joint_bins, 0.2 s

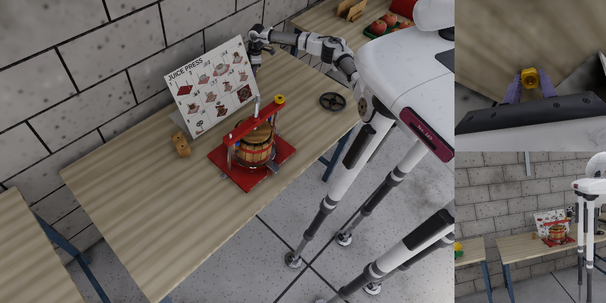R joints 18 83 -96 55 -93 81 -34, 893 114 753, 1 -1 -100, -95 31 -1, 34. Torso joints 600. Base. Camera -228 721 1806, 54 -22 -81, -38 -93 0

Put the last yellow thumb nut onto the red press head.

137 139 132 144 133 138 143 0 128 128 128 128
